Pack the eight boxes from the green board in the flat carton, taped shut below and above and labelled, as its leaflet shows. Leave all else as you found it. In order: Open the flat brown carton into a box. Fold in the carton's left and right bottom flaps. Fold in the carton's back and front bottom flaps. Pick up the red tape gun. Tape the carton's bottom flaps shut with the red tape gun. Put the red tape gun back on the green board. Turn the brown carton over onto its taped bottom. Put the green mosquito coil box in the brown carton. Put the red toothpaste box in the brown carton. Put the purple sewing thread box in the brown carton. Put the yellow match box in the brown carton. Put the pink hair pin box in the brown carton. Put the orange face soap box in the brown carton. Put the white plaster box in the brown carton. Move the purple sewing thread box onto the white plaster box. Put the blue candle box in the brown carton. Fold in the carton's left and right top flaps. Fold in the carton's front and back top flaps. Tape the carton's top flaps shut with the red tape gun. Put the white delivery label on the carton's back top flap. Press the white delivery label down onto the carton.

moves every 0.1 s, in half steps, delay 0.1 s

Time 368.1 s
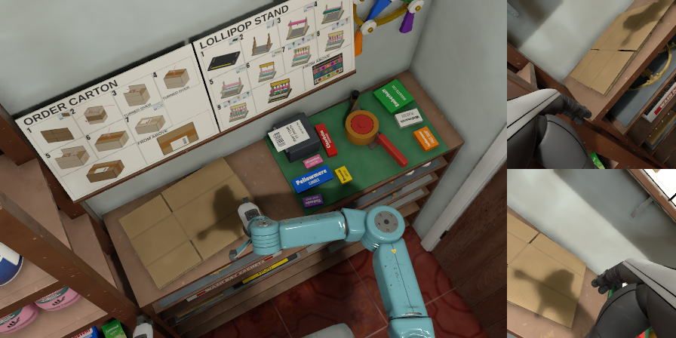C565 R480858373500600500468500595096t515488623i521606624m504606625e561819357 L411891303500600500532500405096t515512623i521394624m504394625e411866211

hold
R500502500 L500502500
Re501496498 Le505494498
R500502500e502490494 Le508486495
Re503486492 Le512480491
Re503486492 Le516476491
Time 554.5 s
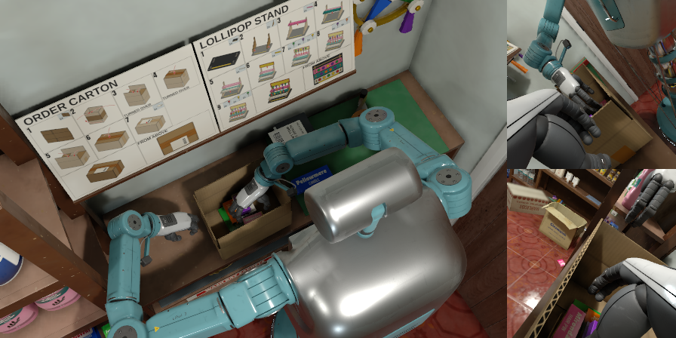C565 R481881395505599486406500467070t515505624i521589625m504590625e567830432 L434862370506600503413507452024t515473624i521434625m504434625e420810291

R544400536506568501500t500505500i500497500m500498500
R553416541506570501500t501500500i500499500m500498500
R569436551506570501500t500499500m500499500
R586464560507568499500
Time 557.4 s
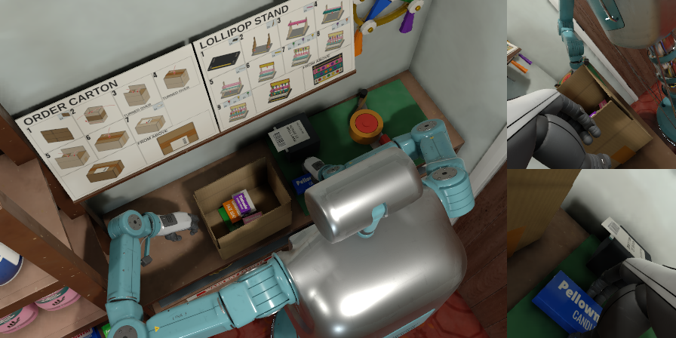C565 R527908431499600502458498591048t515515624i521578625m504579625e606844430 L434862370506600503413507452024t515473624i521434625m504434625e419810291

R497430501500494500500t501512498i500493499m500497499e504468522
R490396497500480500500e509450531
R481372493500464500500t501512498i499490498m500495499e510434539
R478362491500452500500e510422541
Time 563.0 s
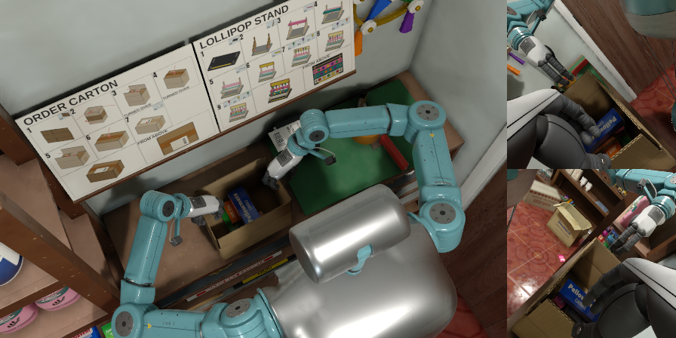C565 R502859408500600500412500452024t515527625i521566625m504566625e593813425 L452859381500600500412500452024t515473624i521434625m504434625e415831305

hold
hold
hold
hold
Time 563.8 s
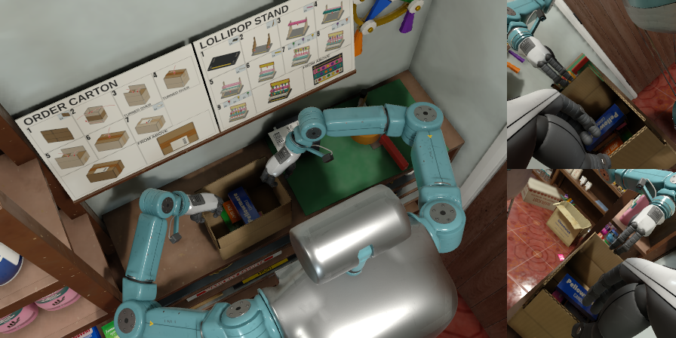C565 R500862412500600500412500452024t515527625i521566625m504566625e591815425 L450862384500600500412500452024t515473624i521434625m504434625e416833308

R494540495501500503500 L506540501501498498500
R489520490499500506500 L513522504503500495500
R486506493494500513500 L516506508505500489500
R483498494491500518500 L517498511511500483500
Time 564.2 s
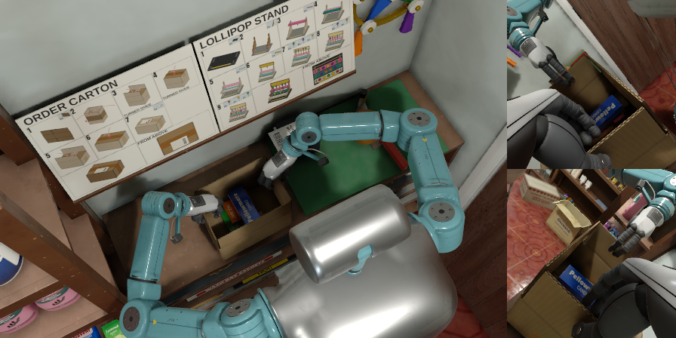C565 R498871412498600499412498452024t515527625i521566625m504566625e590820424 L450871386502600501412502452024t515473625i521434625m504434625e418836308

R480496490487500522500 L520494510513500478500
R475496487487500527500 L524496514516500472500t500497499
R471502486485500530500t500504499 L529504517517500471500t500494499
R469510482485500530500t499507498 L533512519514500471500t500491498
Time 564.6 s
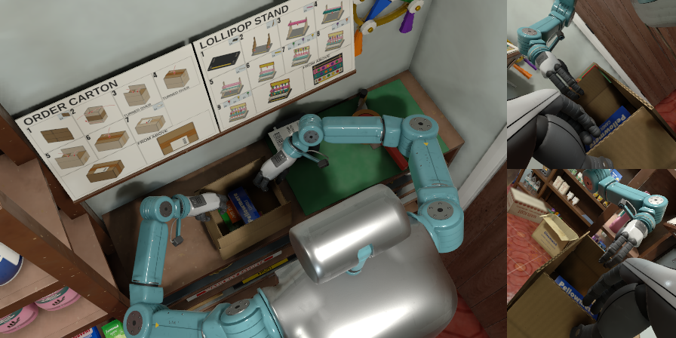C565 R493870410483598491414481453029t515522625i521566625m504566625e592825422 L454870389517598510414520453030t515479625i521434625m504434625e420840306

R467522481488500519500t499509498 L533520519510500480500t500489498
R469530482496500509500t500507498i500499500m500498500e479524489 L530528515505500489500t500493499i500502500m500502500
R479538487497500505500t501507499m501500500e485520490 L520538510t500493499m500501500
R494544495t501510498i500497499m500499499 L507546504502500496500t501490498i500504499m500503499
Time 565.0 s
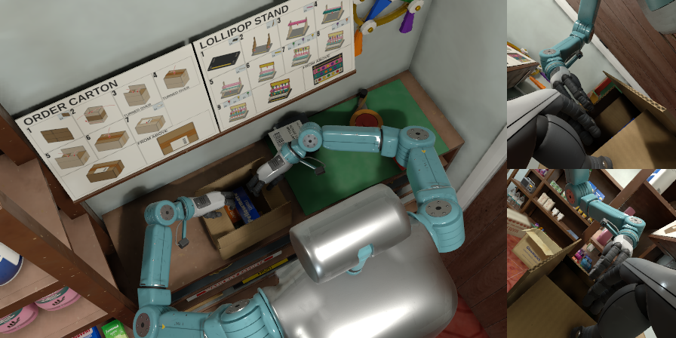C565 R487874407470594484418465455028t515523625i521566625m504566625e590833418 L461874393531594517418535455027t515476624i521434625m504434625e424845306

R504548500t501511498i500496499m500499499 L496548498501500498500t501489498i500505499
R510546503502500496500t501507499 L490546493498500504500t500491498i500505499m500503499
R510544503508500484500t501506499i500497499m500498500 L490542493492500516500t500493498i500504499m500503499
R510540503513498473500t501503500i500497500m500497500 L490540493485502526500t500495499i500504499m500503500
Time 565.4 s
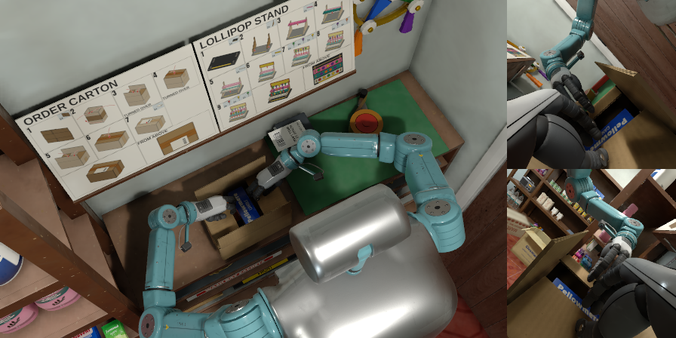C565 R487881407468593483418464455016t515533622i521563624m504565624e590837416 L461881393531593517418536455014t516466623i521439624m504436624e427848306

R512536504516498468500t501501500i500497499m500497500 L489534495482500531500t501498500i500504499m500503500
R513532506518500464500t501499501i500497500m500497500 L487530494480500535500t501499501i500504499m500503500
R511526505522500460500t501498502i500497500m500497500 L488526492479500541500t501500501i500504499m500503499
R511522505525500454500 L489522495478500545500t500499500i500505499m500504499
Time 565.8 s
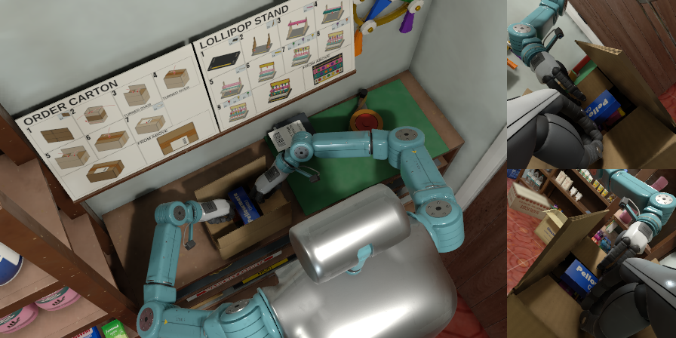C565 R490890408490599494413488452001t515544619i521559623m504561624e584832418 L458890391510599505413511452000t516455619i521443623m504440624e425846309

R510520507524502456500t500497502i500497500m500497500e438460507 L491518496476500544500t500498500i500507498m500504499
R512518508522502460500t500497502i500496499e441466502 L490516497478500540500t500498500i499508498
R512516508520500465500m500498500e446476495 L491516496482500536500t499516506i500496502m500496502
R511514505515500470500t499486505i500503501m500502501 L489514495485500530500t499515505
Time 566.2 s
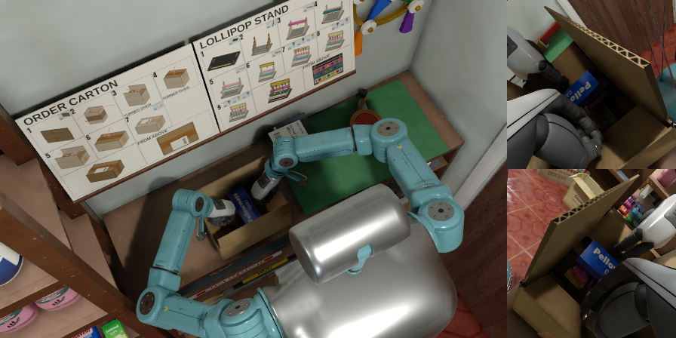C565 R493894410520597511415523453000t516547620i521557624m504558624e572824420 L455894389479597488415476453000t516452619i521444624m504445623e426843318

R508508506512500477500t499483505 L489510495489500521500t499515505
R508506506510500485500t499480506 L490504497491500513500t499513504
R507502504t498480505 L495502497t499513504
R504498502499500502500t498479503i500503500m500503500 L498498499501500498500t499516503i500497500m500497500
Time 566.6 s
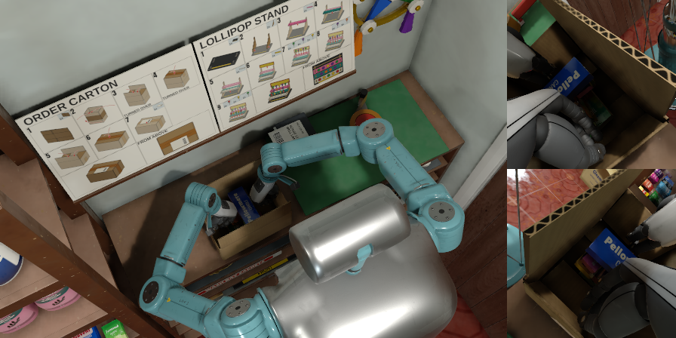C565 R495895411535592519420540456003t516542622i521559625m504560625e564822418 L453896388464591481420459456004t516459622i521440626m504440625e427843323

R489488495485500526500t499479502i500504500m500504500 L511488505515500474500t499517502i500496500m500496500
R478476487470498550500t499480501 L523474512529500447500t499518502
R477458484459498573500 L528458512539500426500t499515501
R482442491458500580500t500488500i500503500m500503500 L520444510542500420500t499512501i500498500m500498501
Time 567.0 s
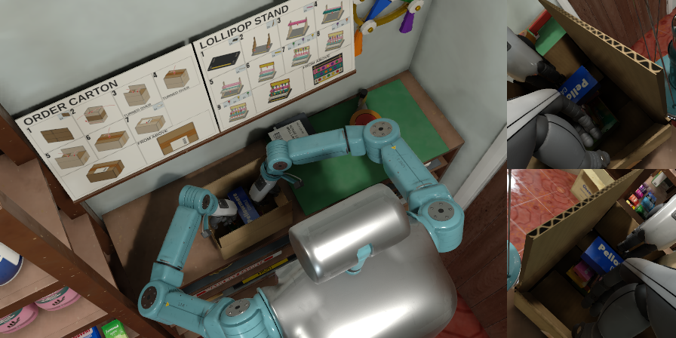C565 R492894409520597511415523453024t515524625i521563625m504563625e571825419 L456893390480597489415477453020t515472625i521437626m504437625e426844318

R491424500472502555500t501489500i500507500m500507500e576520500 L507424508530500445500t500513499i500493500m500493500
R495410502 L500408504513500478500i500494500
R492404503t501502499 L504402500506500496500t501500499
R486410506504502500500t500510499 L515408492504502504500t501492500
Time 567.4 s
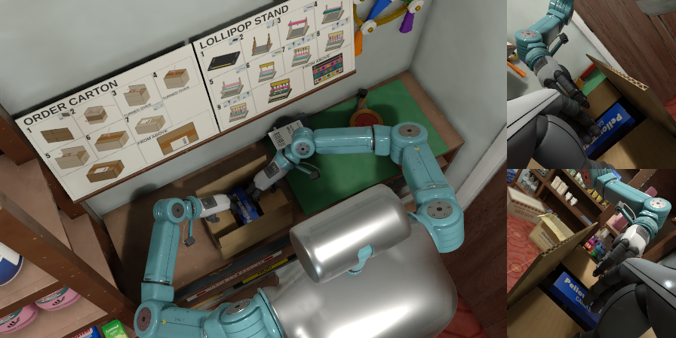C565 R488879407482598491414480453043t515511625i521569625m504569625e586828420 L460878392518598510414520453040t514486625i521431626m504431625e424844309

R463426515521508499500t500511499 L543426477513510515500t501491500
R441446524535512497500t500508500 L567448464521518529500t500493500
R427464535539514497500 L577468449525518530500
R425478547538514496500 L575480439522516527500
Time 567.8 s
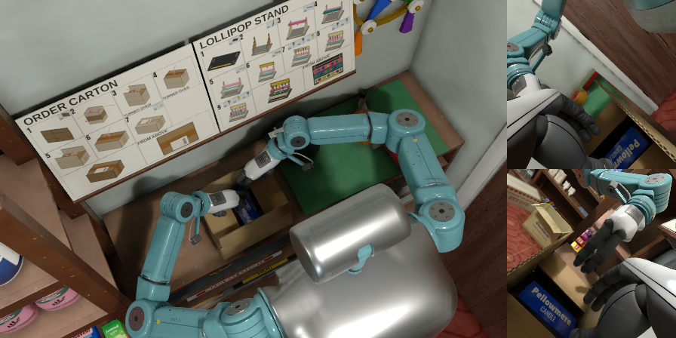C565 R480863411483598505412487455034t515521624i521571625m504571625e580818423 L468863388507598518409513461034t515478625i521430626m504429625e420839309

R429490556532512498500e427468490 L573492429520514523500
R437498558528510498500e436476486 L565498432517512520500
R461500538516506499500e459488488 L540500455510508512500
R485502513506502501500
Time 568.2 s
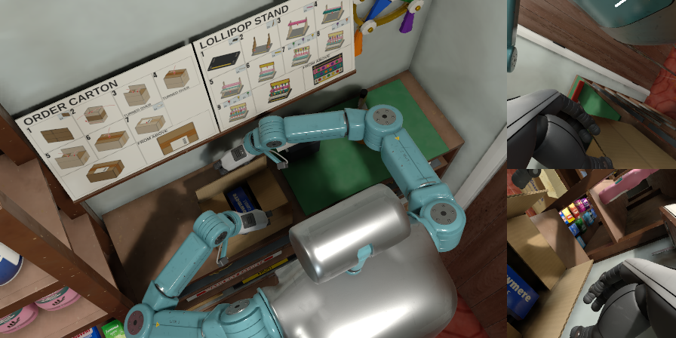C565 R466860423487595530408499461033t515523624i521571625m504571625e565811422 L483860375491594533404501471032t515477624i521430626m504429625e420840305

R498502504 L503500499
hold
hold
R503524495 L497528505
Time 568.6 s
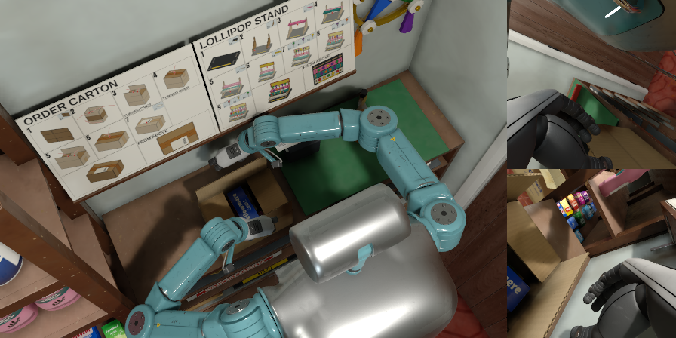C565 R464860425487594532407500462032t515523624i521571625m504571625e563811421 L485860373490593534404500472032t515477624i521430626m504429625e420841305

R508544488 L495550515
R516536472499500502500 L485538530502498496500
R523512458497500505500 L476514544504494491500
R528506454495500506500 L472506546507490490500
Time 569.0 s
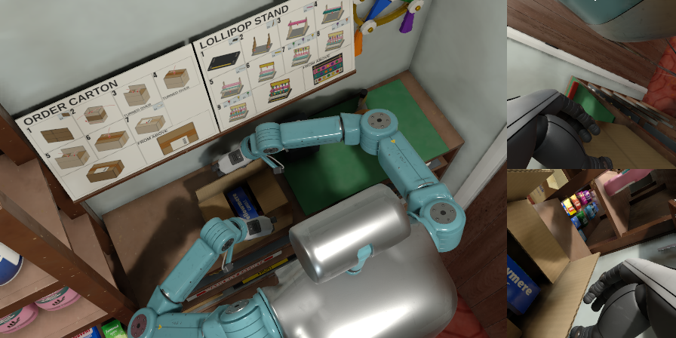C565 R465866422486594532407499462032t515523624i521571625m504571625e565815421 L483867376491593534404501472032t515477624i521430626m504429625e422842303

R527512455495500506500 L474510543506488492500
R522524462495496506500 L478522538504486496500t498501500
R518534469493494505500t503499500i501499500 L483534534501484498500t497502500
R513544479488490501500 L489544526497484501500m500501500
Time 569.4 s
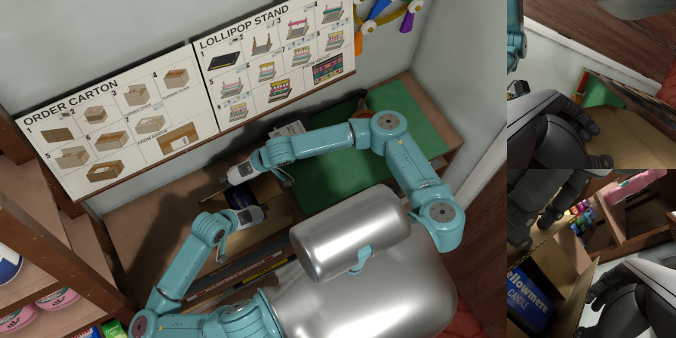C565 R470868413481594529408493462032t513524624i521571625m504571625e571819422 L479869385494593537407508464031t517475624i521430626m504429625e422843302

R508548488483488494500i501499501e499508497 L493546519496484503500t497503500
R504548496483490489500t503500500 L494542517493488505500
R500542500487490487500 L492536516491492504500t501503501
R497538505488492487500t503499501 L494532508496494500500t503503501
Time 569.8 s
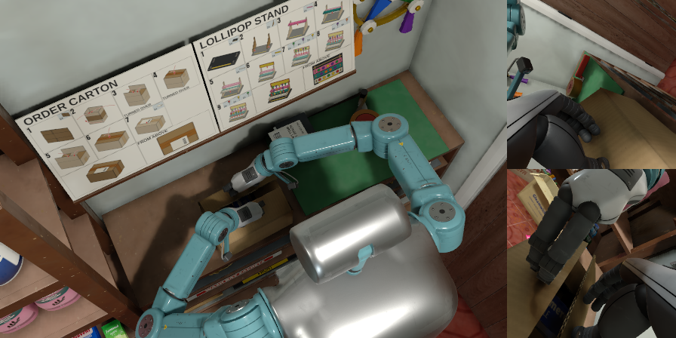C565 R472875410480596520410491457032t514524624i521570625m504571625e572821421 L477876389489593535411506455030t512475624i521430626m504430625e426847304

R496534509490494488500 L498530499500496496500t503504501
R495528506492496489500 L500526496
R496520504495496493500 L501520494500500496500t504504501
R497514505497498496500t499498500i500501499 Lt505503501
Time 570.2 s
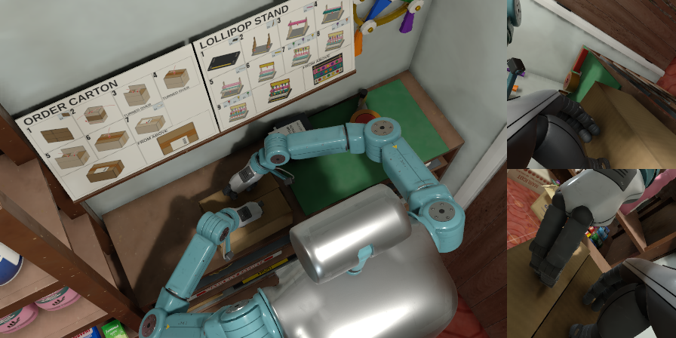C565 R472881410489599511412495452031t517524624i521570626m504571625e567823419 L476881390488594533413505452031t512476624i521430626m504430625e427849303

L500510496i500499500
Rt498498500 Lt506502501
Rt497498500
Lt506502501
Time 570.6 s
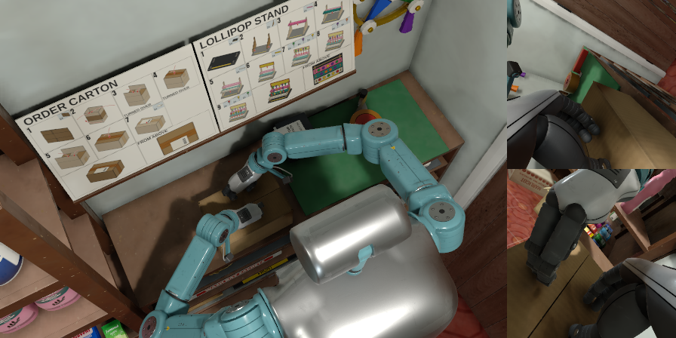C565 R472882410490599510412496452032t518524624i521570625m504571625e566823419 L476882390489594533413506452032t513477624i521430625m504430625e427849302

Rt496498500 L506506501509494504500t507505501i500498500m500497500
R500512504t495498501 L516504508526482515500t507506501
L525504517531472518500
Rt495499501 L527502527527464513500t506502500
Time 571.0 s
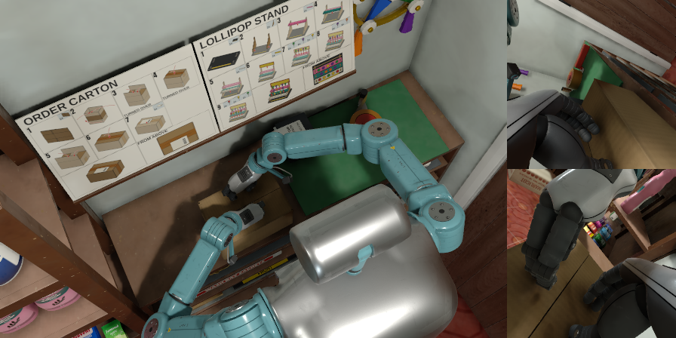C565 R471882410490599510412496452033t517523624i521571625m504571625e566823419 L477882391481590540415506447038t515481625i521428626m504428625e429851300

Rt495499500 L525500539515454505500t505498499
Rt495499500 L525500548504446497500t504496499
L525500553496442491500t503494499
Rt494499500 L527502554492442489500t503494499
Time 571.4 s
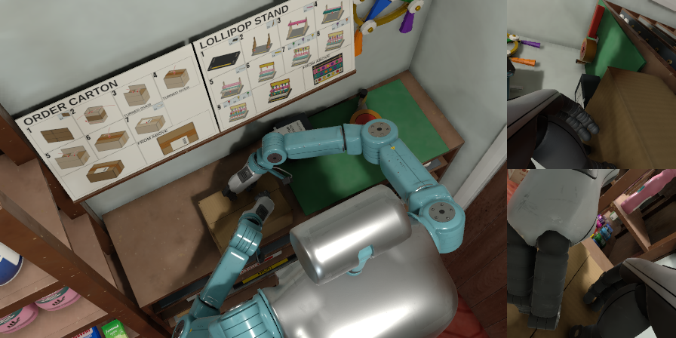C565 R472882410491599510412496452032t517523625i521571625m504571625e566823419 L481881397464583543431508428043t517485625i521427626m504427625e447864304

L521506542493456492500t502493500e570514557
L512516521497478496500t502494500e519502530
R515504523t495492500i500506500m500506500 L501518507t502494500e495498506
R546488552t496490500 L496516503501498498500e493500496
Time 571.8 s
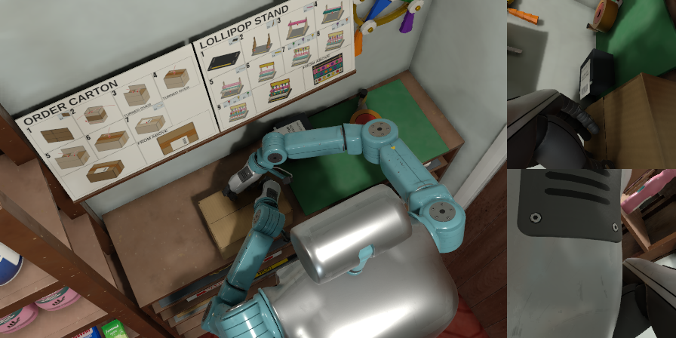C565 R472882410491599510412496452032t514524624i521571625m504571625e566823419 L486882405457587525461507408040t515482624i521427626m504427625e461867315

R579480571t499489500 Lt504494500
R602484569t503497500e597486522 L496516503
R614494559500500500500t504501500e607486514
R617498552502500501500t504503500e610490504 Lt505495500i501498500
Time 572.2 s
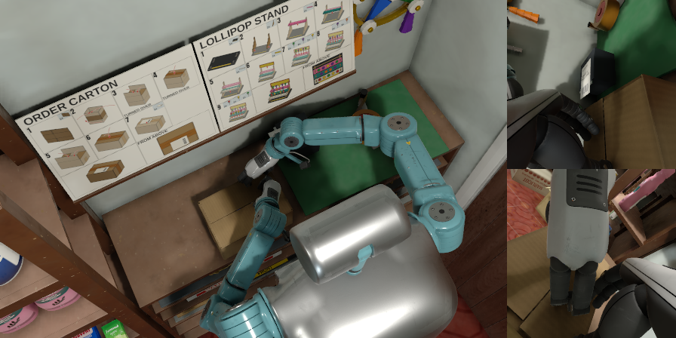C565 R484880420490599510412496452047t511514624i522576625m504576625e581821423 L486882406457587525461507408037t514480624i521429625m504427625e460867316

R619502544507500504500e614492495 Lt505497500
R623504537512500504500 Li501497500
R624502533515500505500 Lt505500500
R625500531517500506500 Lt506501500i500497501
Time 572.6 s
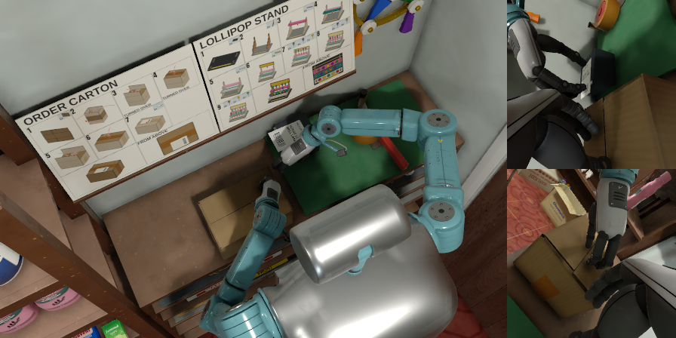C565 R512879431488598515412496452045t515517624i521577625m504576625e606819422 L486882406457587525461508408033t514475624i521428625m504427625e460867315

R626502530517500506500 Lt506502500
R623502531516500508500 Lt506503501
R623504531516500508500 Lt506503501
R625504531517502506500 Lt506504501i500497501
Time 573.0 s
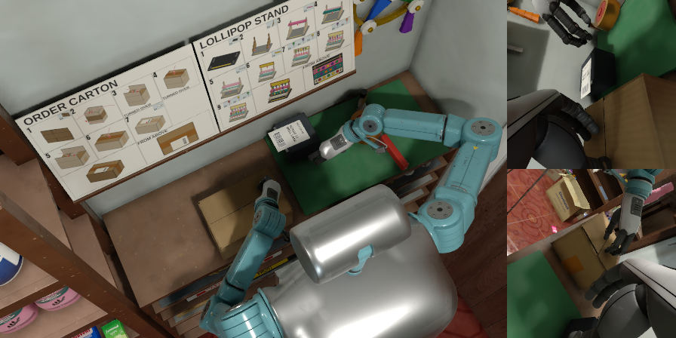C565 R539879438482594528413497452045t515517624i521577625m504576625e630815412 L485882406457587526461508408033t514476623i521428625m504427625e460867315

R625502531517502506500 Lt506505501
R624502529517500506500
R622514530519500507500 Lt506506501i501497500
R617530530522500509500
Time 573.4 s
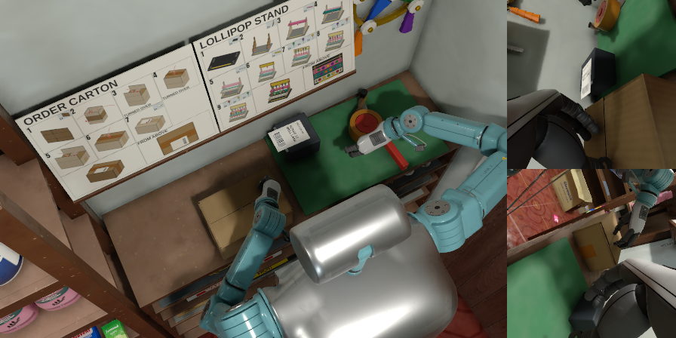C565 R565879445477589539412498452045t515517624i521577625m504576625e647808399 L485882406457587526461508408034t515476624i521427626m504427625e460867315

R593536524521500508500 Lt507507501
R555530514514500507500
R523524507509500504500 Lt507508502
R513520504506500501500
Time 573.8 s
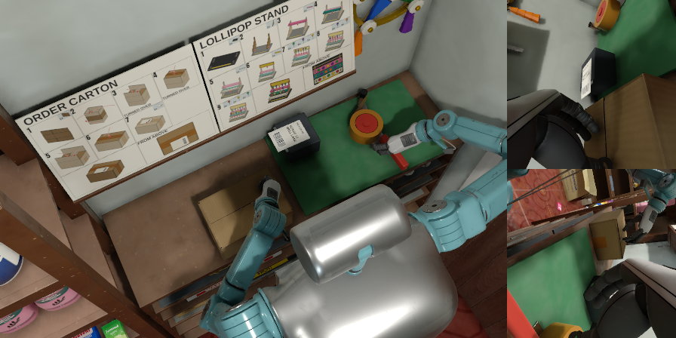C565 R585885450472581551412499452045t515517624i521577625m504576625e652804393 L485882406457587526461508408035t515477624i521427625m504427625e460867315

R513520504506500501500 Lt507508502
R514520503505500503500 L497516496t506509501
R514520503505500503500
R513518504505500503500 Lt506510501
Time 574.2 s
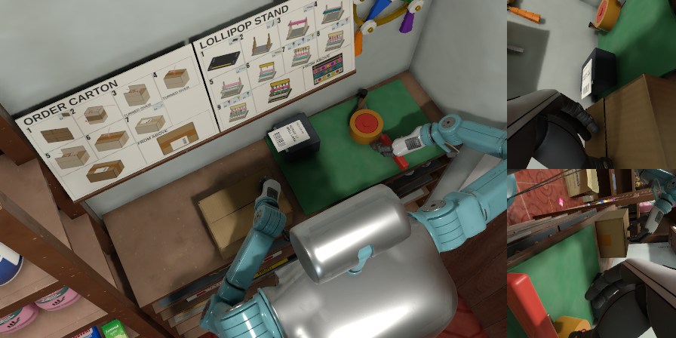C565 R588889451470579554412500453045t515517624i521577625m504576625e652805392 L486882406457587526461508408035t515477624i521427625m504427625e460867316

R513520504507500504500
R513520504507498504500e501520494 Li500498500
R514518503505500503500e504524487 Lt506510501
R510510503e504518487 Lt506511501
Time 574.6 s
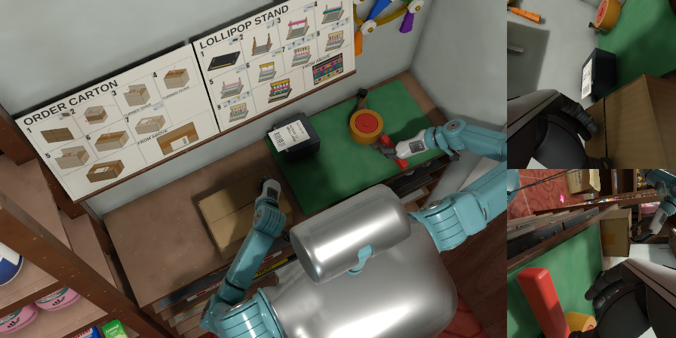C565 R591893452468575558412500452045t515517624i521577625m504576625e652808392 L486882406457587526461508408035t515477624i521427625m504427625e460867316

hold
Lt506511501i501498501
hold
Lt506512501
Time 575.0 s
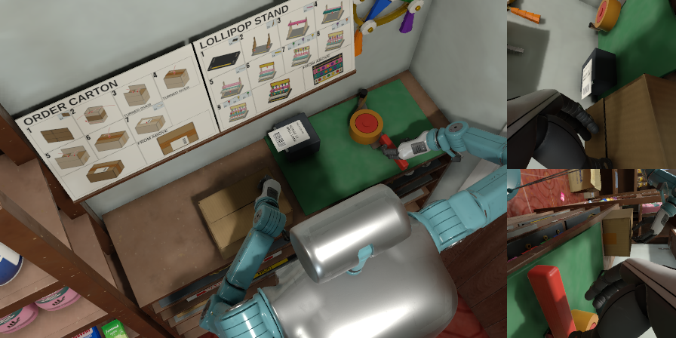C565 R592894452468574559412500453045t515517624i521577625m504576625e653810390 L486882406457587526461508408036t515478624i521427625m504427625e460867315

hold
hold
Re502504496 Lt506512501
Re504512488
Re504522484
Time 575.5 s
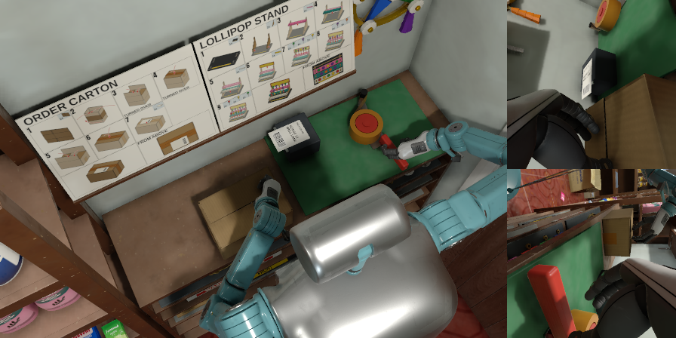C565 R592894452468574559412500453045t515517624i521577625m504576625e653811390 L486882406457587526461508408036t515478624i521427626m504427625e460867315

Re504522482
Re504524482 Lt506512501
Re504528479
Re501534476 Li500498500
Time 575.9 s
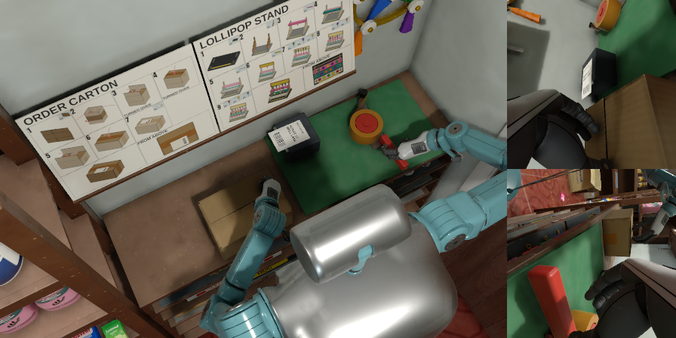C565 R592894452468574559412500452045t515517624i521577625m504576625e654815387 L486882406457587526461508408037t515479624i521427626m504427625e460867316

Re499542470
Re496546471
Re493550470
Re492542476
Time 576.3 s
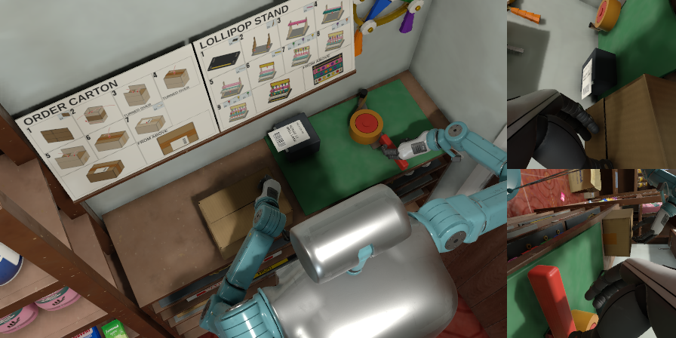C565 R592894452468574559412500453045t515517624i521577625m504576625e653824381 L486882406457587526461508408037t515480624i521427625m504427625e460867315

hold
hold
Lt506511501
Lt502500500i500502500m500501500
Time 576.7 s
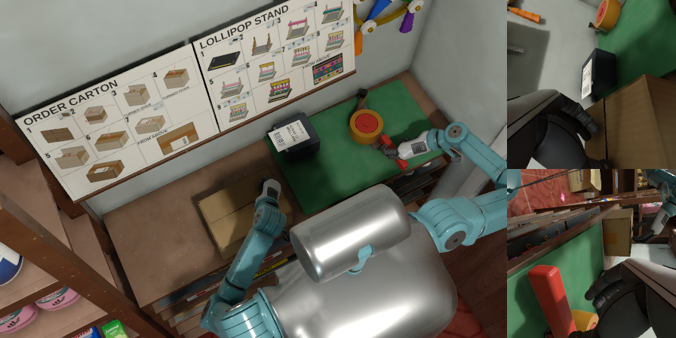C565 R592894452468574559412500453045t515517624i521577625m504576625e652829378 L486882406457587526461508408038t515480624i521427625m504427625e460867316

Lt501494499i500505499m500502499
R499506502t500504500i500497500m500496500 Lt501492499
R501524503t500505500i500496500m500495500 Lt501494499m500502500
R503542504i500496500 Lt502496500i500503500
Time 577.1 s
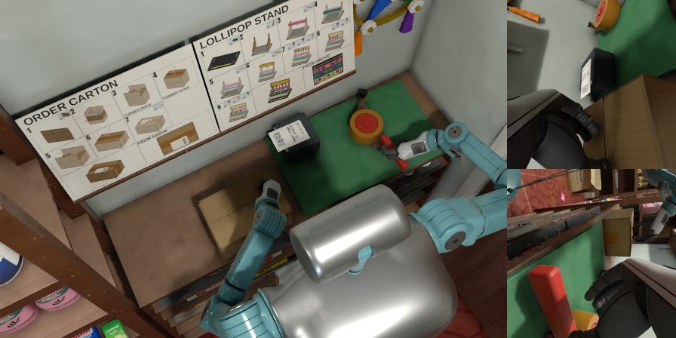C565 R592894452468574559412500453044t515517624i521576625m504576625e652829378 L486882406457587525461508408033t513477624i521429625m504428624e460867315

R502550505501500498500t500502500i500499500m500499500 Lt502499500i500501500
R501544503t501509498i499495499m500497499 Lm500499500
R499526502t500502500i500498500m500497500 Lt503501500i501499500
R499510502t500503500i500497500m500496500
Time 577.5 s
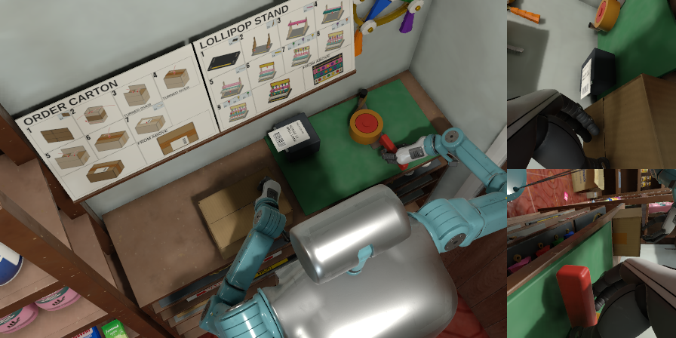C565 R593903453468574559412500452034t515523624i521572625m504572625e648836378 L486882406457587526461508408031t513475623i520430625m504429625e460867315

R499504502t499501501i500498501m500496501 Lt502502501
R500504500t500503500i500497500m500496500 Li500499501
Rt500504500i500497500m500495500 Lt502502501
Rt500504500i500496500m500495500
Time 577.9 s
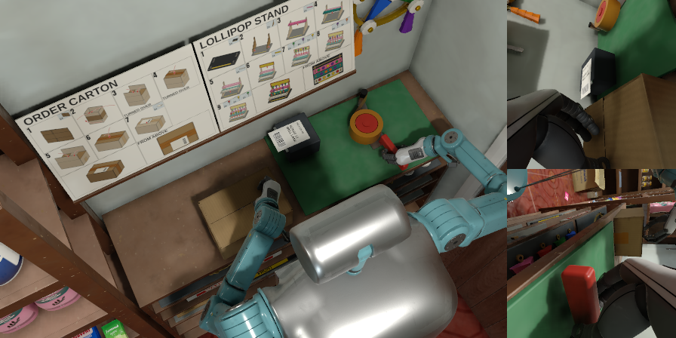C565 R593905453468574559412501452025t515527624i521568625m504566625e648837378 L486882406457587526461508408031t513475623i521430625m504428625e460867315

R499502502t500504500m500495500
Rt500499500i500496500m500499500 Lm500499501
Ri500496500
Ri500496500 Li501498500
